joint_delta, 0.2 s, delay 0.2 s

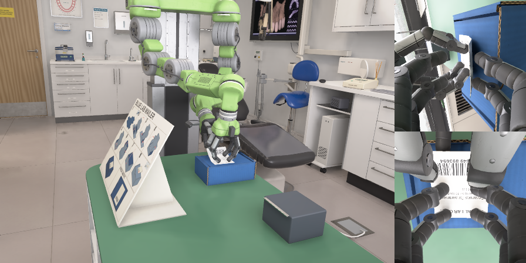R joints -16 35 37 19 48 -126 -29, 585 -39 831, -18 0 -98, 1 100 0, 24, tips 19 -20 147, 18 20 146, -18 20 146, -18 -20 146. L joints -43 -34 55 73 -31 -55 63, 528 -39 855, 88 -11 -45, -44 13 -89, 31, tips 18 24 147, 18 -23 147, -18 -23 147, -18 23 146. Torso joints 676. Base. Camera 1533 -516 1216, -89 36 -27, 36 93 3

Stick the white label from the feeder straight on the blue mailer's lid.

R502512477494498509492501i500500501m500511503r500486504 L502465532530560387569501i500500500m500500500r500500500 B500500500
